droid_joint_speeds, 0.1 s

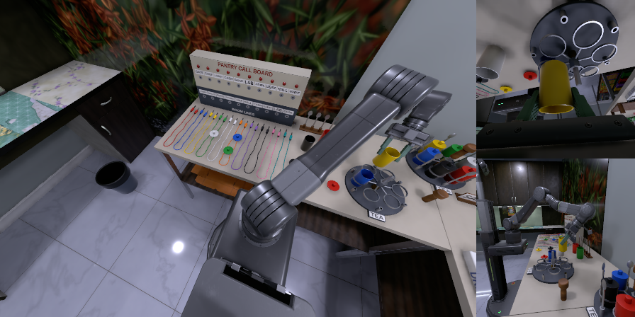R joints 34 66 39 -13 111 -20, 483 -413 165, -61 16 -78, -25 -97 0, 52. Torso joints 469. Base. Camera -101 24 699, 53 21 -82, 37 -93 0

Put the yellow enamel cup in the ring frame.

[-0.02, 0.16, 0.06, -0.03, -0.19, 0.03, 0.63, 0.000, 0.000, 0.000, 0.00]
